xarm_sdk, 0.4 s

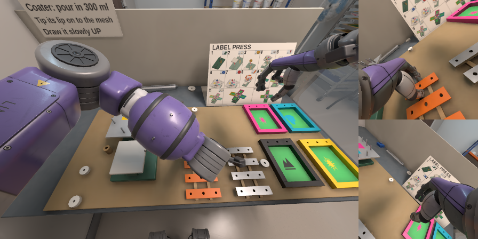R 480 -302 228, -1 0 -100, 97 25 -1, 39, tips 15 20 124, 24 74 125, 6 73 125, -10 40 66. L 378 -82 29, 0 0 -100, -100 1 0, 21, tips 15 -29 124, 24 -65 125, 7 -65 125, -10 -40 59. Base. Head -3 50. Camera 177 -3 464, 65 -3 -76, -4 -100 0
right.set_servo_cartesian([479.6, -301.7, 227.7, -179.7, 0.0, 104.7])
right.set_gripper_position(346)
right.move_thumb(15.1, 19.6, 124.4)
right.move_index(23.5, 73.9, 125.1)
right.move_middle(6.0, 73.4, 125.3)
right.move_ring(-10.0, 40.1, 66.1)
left.set_servo_cartesian([377.7, -81.8, 28.7, 179.9, 0.2, -90.5])
left.set_gripper_position(183)
left.move_thumb(15.1, -29.4, 124.1)
left.move_index(23.8, -65.1, 125.2)
left.move_middle(6.7, -65.1, 124.8)
left.move_ring(-9.7, -40.4, 59.2)
base.move(0.0, 0.0, 0.0)
head.move(-2.5, 49.7)

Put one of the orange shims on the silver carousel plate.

right.set_servo_cartesian([479.8, -301.5, 227.6, -179.7, 0.0, 104.7])
right.move_thumb(15.2, 19.4, 124.4)
right.move_index(23.8, 73.2, 125.3)
right.move_middle(6.0, 73.6, 125.4)
right.move_ring(-10.0, 40.4, 66.5)
left.set_servo_cartesian([385.3, -74.1, 71.2, 179.9, 0.2, -90.5])
left.set_gripper_position(52)
left.move_thumb(17.0, -50.2, 117.5)
left.move_index(22.6, -55.9, 122.7)
left.move_middle(6.1, -55.9, 121.5)
left.move_ring(-9.7, -41.4, 56.6)
base.move(-0.1, -0.2, 0.0)
